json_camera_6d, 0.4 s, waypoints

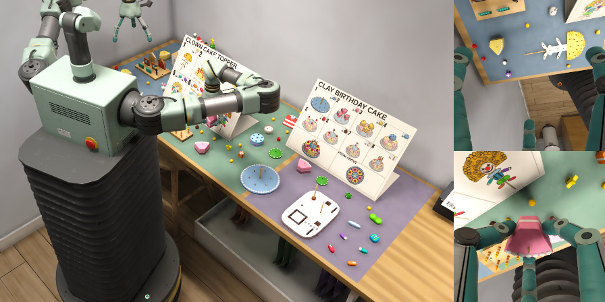R -62 -125 1780, -5 73 68, -26 65 -71, 37, tips 0 -27 146, 22 13 146, -22 13 146. L -400 -498 1904, -4 73 68, 91 31 -27, 142, tips 0 82 147, 71 -41 147, -71 -41 147. Base. Camera 2018, 4 -73 -68
{"right": {"position": [-0.062, -0.125, 1.780], "rotation": [0.965, 0.211, -0.154, -0.256, 0.652, -0.714], "gripper": 0.037, "thumb": [0.000, -0.027, 0.146], "index": [0.022, 0.013, 0.146], "middle": [-0.022, 0.013, 0.146]}, "left": {"position": [-0.400, -0.498, 1.904], "rotation": [0.411, -0.610, 0.677, 0.911, 0.311, -0.272], "gripper": 0.142, "thumb": [0.000, 0.082, 0.147], "index": [0.071, -0.041, 0.147], "middle": [-0.071, -0.041, 0.147]}, "base": [0.000, 0.000, 0.000]}

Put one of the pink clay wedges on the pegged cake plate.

{"right": {"position": [-0.038, -0.117, 1.770], "rotation": [0.983, 0.158, -0.097, -0.178, 0.666, -0.724], "gripper": 0.022, "thumb": [0.000, -0.021, 0.144], "index": [0.015, 0.007, 0.143], "middle": [-0.014, 0.008, 0.143]}, "left": {"position": [-0.400, -0.498, 1.904], "rotation": [0.411, -0.609, 0.678, 0.911, 0.310, -0.273], "gripper": 0.142, "thumb": [0.000, 0.082, 0.147], "index": [0.071, -0.041, 0.147], "middle": [-0.071, -0.041, 0.147]}, "base": [0.000, 0.000, 0.000]}
